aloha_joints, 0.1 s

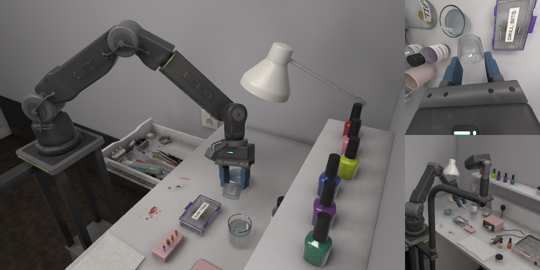R joints -29 53 83 -34 49 -43, 524 155 122, 20 -36 -91, -98 -12 -17, 46. Camera 808 -392 670, -48 69 -54, 84 54 -5
[-0.503, 0.922, 1.456, -0.587, 0.851, -0.747, 0.49]

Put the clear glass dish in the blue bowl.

[-0.502, 0.878, 1.473, -0.365, 0.757, -0.781, 0.43]
